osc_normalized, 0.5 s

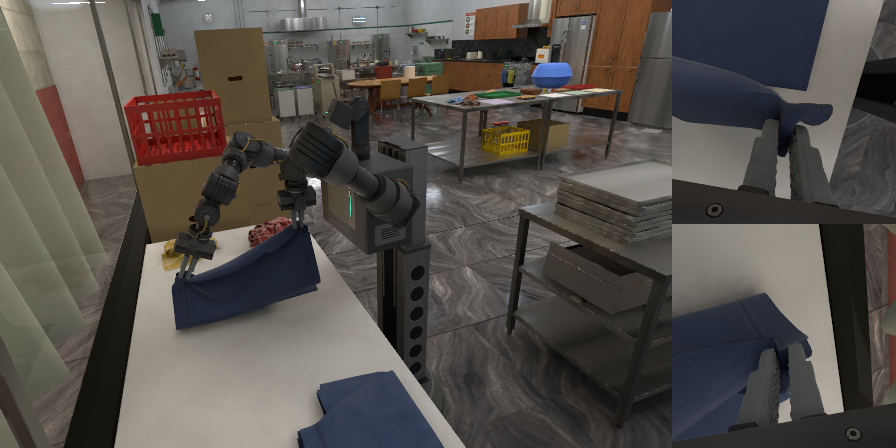R 671 18 983, 47 -5 -88, 88 -8 47, 10. L 313 57 1080, -2 -22 -98, -100 9 0, 11. Base. Camera 695 1230 1604, -37 -84 -40, -90 42 -5

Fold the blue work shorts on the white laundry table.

[-0.010, -0.138, -0.153, -0.022, 0.031, -0.012, 0.91, -0.019, -0.157, -0.232, -0.122, 0.014, -0.004, 0.90, 0.000, 0.000, 0.000]
